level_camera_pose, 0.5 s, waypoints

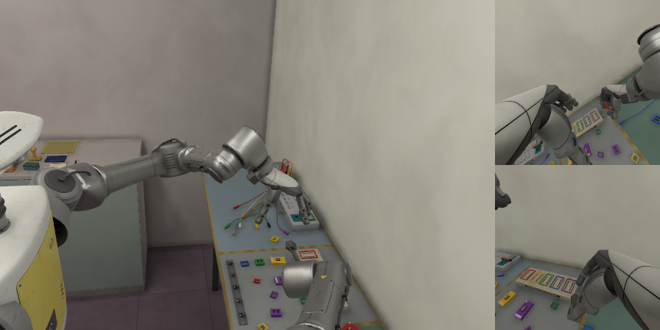R 222 737 844, -14 79 60, 98 0 22, 9, tips 17 33 122, 18 69 124, 7 47 80, -11 43 71. L 121 566 886, 0 100 0, -98 0 -19, 104, tips 9 10 133, 25 -112 135, 7 -113 135, -11 -113 131. Base. Camera 901, 2 42 91, 100 -5 0
R556684461486579560598500522009t500500500i500500500m500500500r500500500 L530642471500600500402500481104t500500500i500500500m500500500r500500500 B500500500

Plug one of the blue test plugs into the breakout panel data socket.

R556684461486579560598501522009m500501500 L530642472500600500402500481104 B490463486
